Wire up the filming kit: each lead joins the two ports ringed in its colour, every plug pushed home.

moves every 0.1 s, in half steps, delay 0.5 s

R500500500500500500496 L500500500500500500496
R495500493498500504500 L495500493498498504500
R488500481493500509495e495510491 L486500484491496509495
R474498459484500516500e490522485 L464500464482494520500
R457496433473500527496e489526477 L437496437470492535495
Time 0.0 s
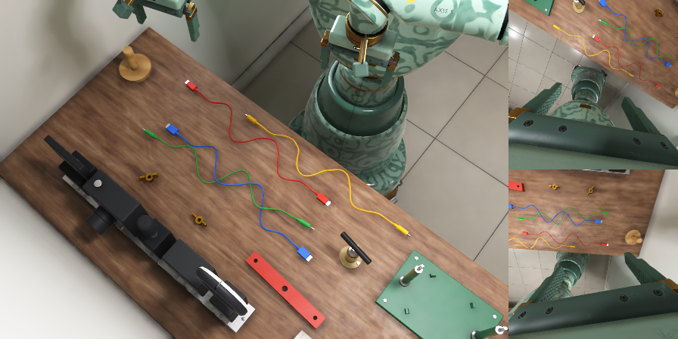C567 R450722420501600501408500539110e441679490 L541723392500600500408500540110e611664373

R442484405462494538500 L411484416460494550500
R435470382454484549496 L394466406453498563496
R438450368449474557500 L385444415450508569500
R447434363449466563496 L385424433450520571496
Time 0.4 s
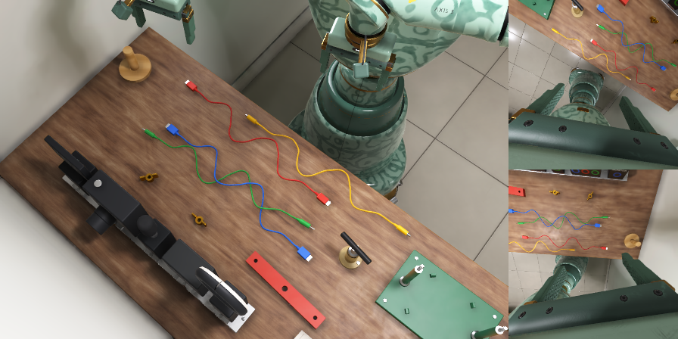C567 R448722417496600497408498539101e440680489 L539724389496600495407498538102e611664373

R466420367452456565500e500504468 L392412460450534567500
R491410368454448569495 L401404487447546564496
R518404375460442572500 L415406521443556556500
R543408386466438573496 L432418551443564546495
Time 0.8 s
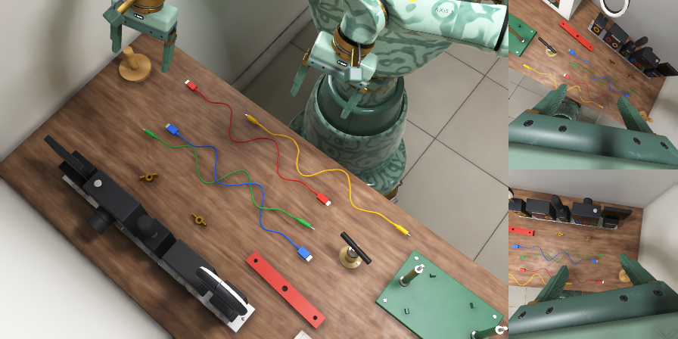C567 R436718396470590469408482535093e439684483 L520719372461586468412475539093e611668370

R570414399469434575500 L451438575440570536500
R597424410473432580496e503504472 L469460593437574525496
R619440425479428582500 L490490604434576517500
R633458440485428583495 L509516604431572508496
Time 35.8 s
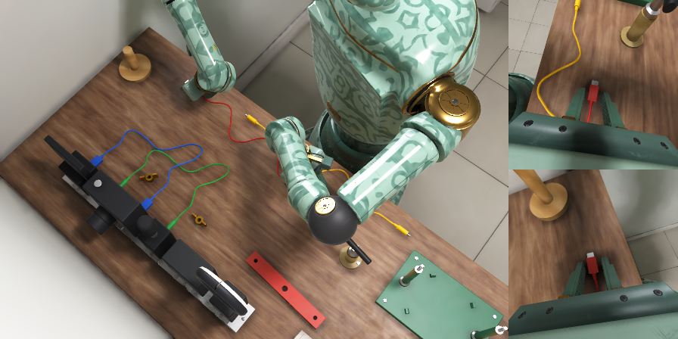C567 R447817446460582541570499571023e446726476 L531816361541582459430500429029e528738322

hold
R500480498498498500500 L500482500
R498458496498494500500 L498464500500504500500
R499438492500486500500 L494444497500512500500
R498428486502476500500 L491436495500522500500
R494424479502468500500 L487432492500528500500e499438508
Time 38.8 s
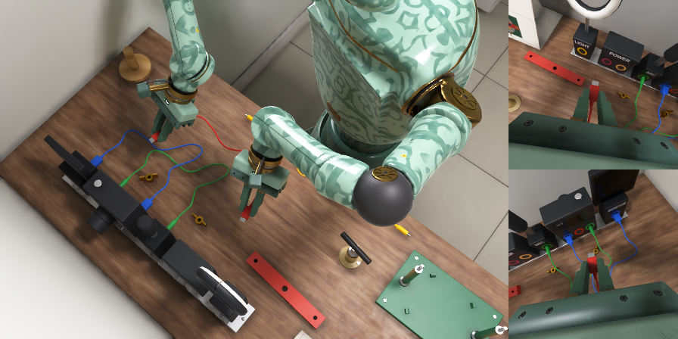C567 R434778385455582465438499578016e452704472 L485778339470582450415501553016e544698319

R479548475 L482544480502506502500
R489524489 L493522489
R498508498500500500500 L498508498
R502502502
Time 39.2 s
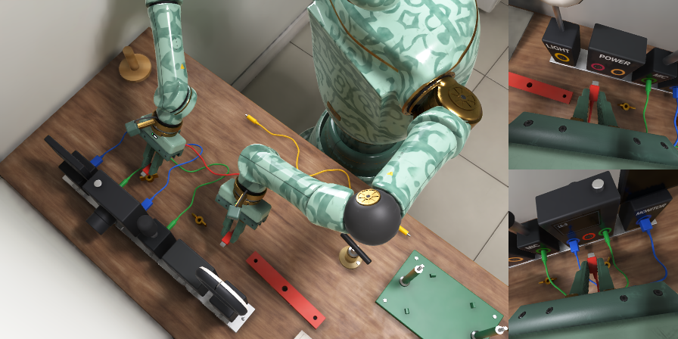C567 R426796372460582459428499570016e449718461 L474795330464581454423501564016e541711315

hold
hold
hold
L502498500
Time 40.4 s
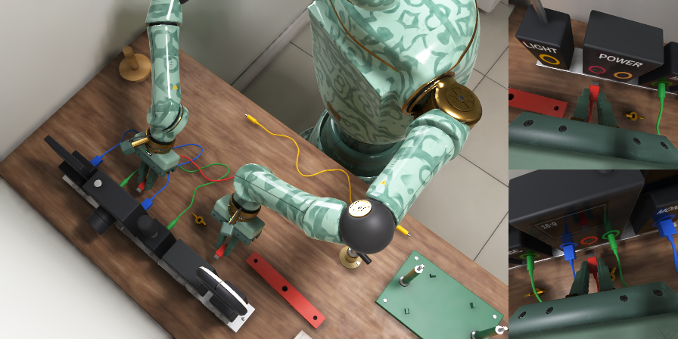C567 R422805367461582458426499567016e449727455 L470803326461581457425500566016e540718313

R491498489 L491498491500500500500
R489498489 L491498489
R489498487 L490498485
R489498487498500502500 L488500485498500502500
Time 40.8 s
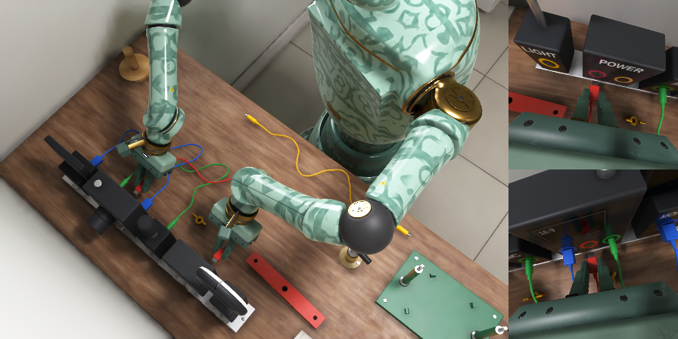C567 R420805365462582457426500567016e450728454 L469803324462581456425500566016e540719313

R486500482496500504500 L484500482496500504500
R480500478493500505500 L480500478493500505500
R479500475 L477500473
R478498477495500506500
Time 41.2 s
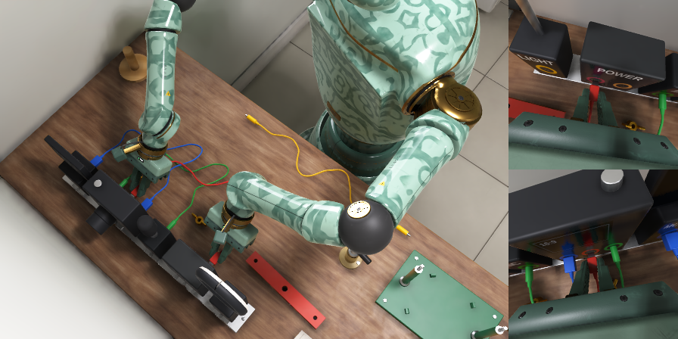C567 R418805363462582457425500566016e450729451 L467803321462581456425500566016e540720313

L479500475
L480500478495500508500
L480500478
hold
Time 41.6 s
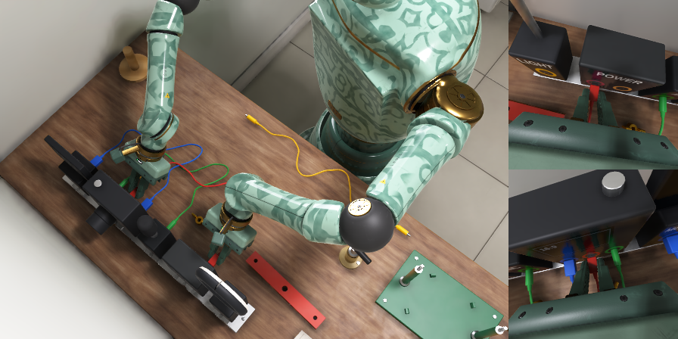C567 R417805362461581456425500566016e451731450 L466803321462581456425501566016e539720314

L482500480
R487498487496500504500 L487500487498500504500
R493498493498500502500 L493500491498500502500
R498498498500500500500 L498498498500500500500
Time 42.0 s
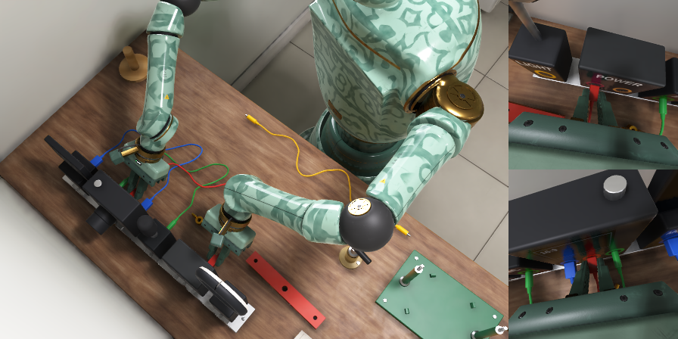C567 R417805361461581456425500566016e451731449 L465803320462581456425500566016e539721314

R502498502500500498500 L504498502
L504498502502500500500
R502498500500500500500
L504498502
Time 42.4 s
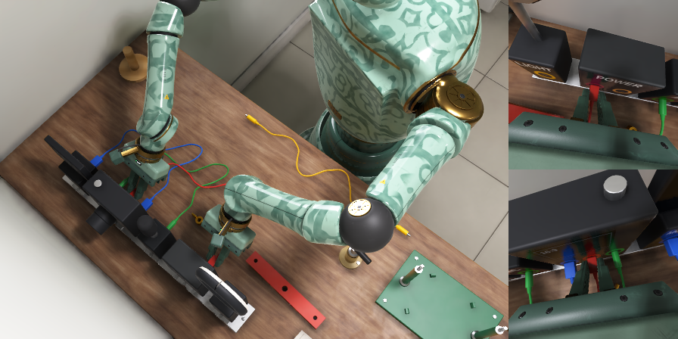C567 R417805361461581456425499566016e451731449 L465803320461581456425500566016e540721313

hold
hold
hold
R504498504
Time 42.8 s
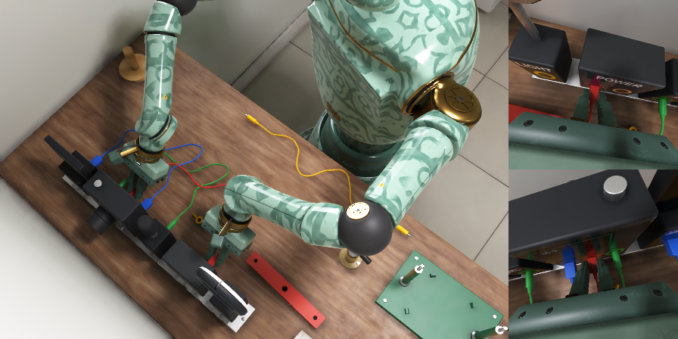C567 R417805361462582457425500566016e451730450 L465803320461581456425500566016e540720313

hold
hold
R502496502500500500500
hold
hold
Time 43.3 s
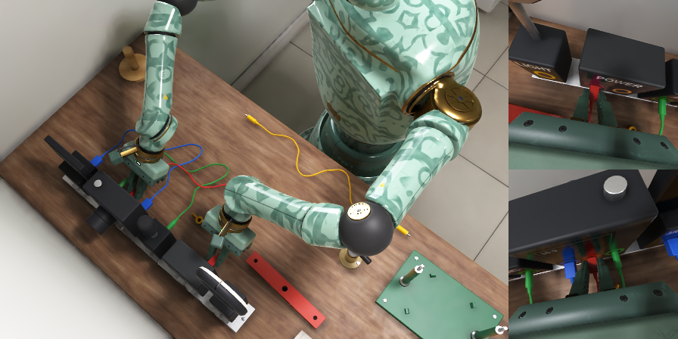C567 R417805361461582457425500566016e451730450 L465803320461581457425500566016e540720313

hold
R502498502
hold
hold
hold
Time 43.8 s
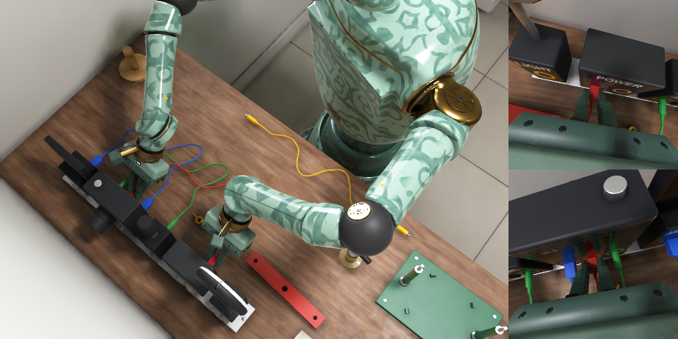C567 R417805361461581457425500566016e451730450 L465803320461581457425500566016e540720313

R502498502500500500512 L504498504500500498512
hold
L504498502
R507490507 L506494505
R514478516 L509486509
R526462535500506500500 L518472516500498500500
R536450554500516500500 L532460522500494500500
R539448567500524498500 L546456523500486500500
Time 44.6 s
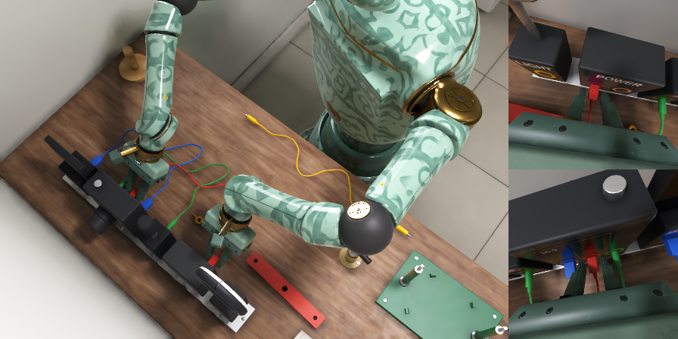C567 R417805362461581457425500566028e451730450 L466803320462582457425500566028e540720313

R540454575500532498500 L558456521500480500500
R540460577502536498500 L566460517500476500500
R540464577502538500500 L573462516500472500500
R540472579502538500500 L573466514500472500500
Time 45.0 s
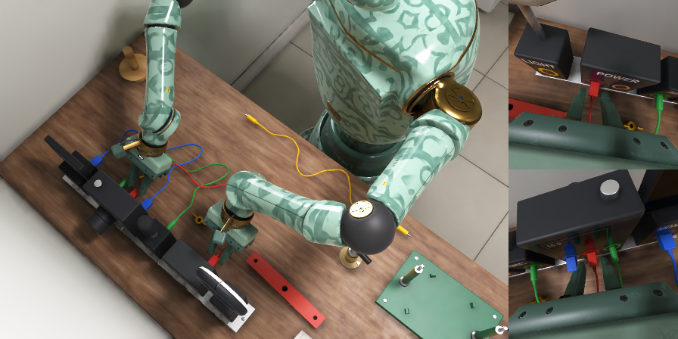C567 R419801365461581457426500568028e450726454 L467800322462582456425500566028e541717313

R539478581500538498500 L573472514498472498500
R539484581500536498500 L575476516498472498500
R541490583502536498500 L577480517500470500500
R543496583502538498500 L579484517500470500500
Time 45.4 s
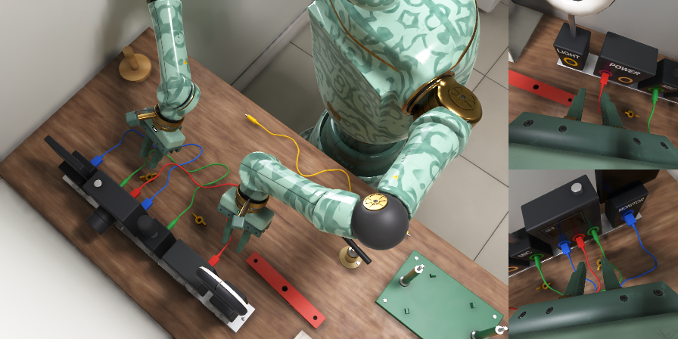C567 R427791380453581466442500581028e450715464 L479791326467582452417500556028e545710313

R543502583502538498500 L579488517500472498500
R543506585500538500500 L577490517500472498500
R543508583500536500500 L571492516500474500500
R538506571502530498500 L559494513500478500500
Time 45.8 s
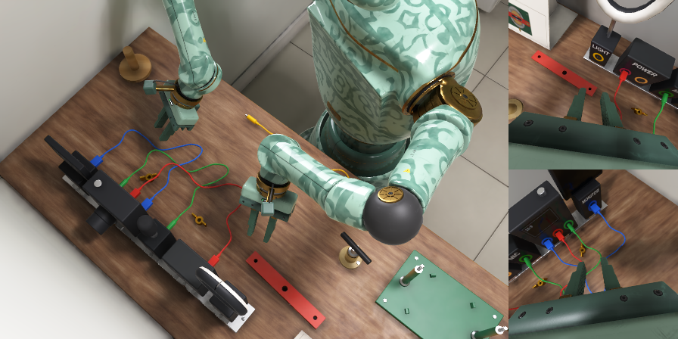C567 R435786396446582479465501594028e451707470 L494785329478581446408500539028e549703313

R526504553502524498500 L541496509500484498500
R517502532 L524498505
R507500513502506500500 L510498503
hold
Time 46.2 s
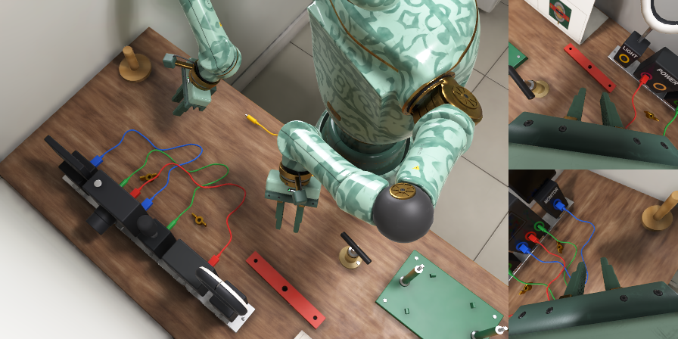C567 R444786413443582494491500600028e452704474 L510782333489582443402500519028e552700313

hold
L500500500
hold
hold
